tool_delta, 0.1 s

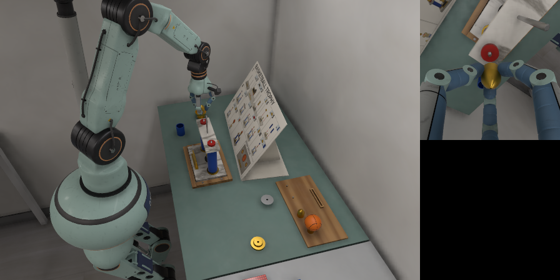R -67 765 1055, 0 100 -1, -94 0 -35, 20, tips 0 -17 146, 17 10 146, -15 8 146. Base. Camera 1010, -3 66 75, 100 4 0

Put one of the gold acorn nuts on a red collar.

R498500509501499499485t500511495i487492494m512492493 B500500500
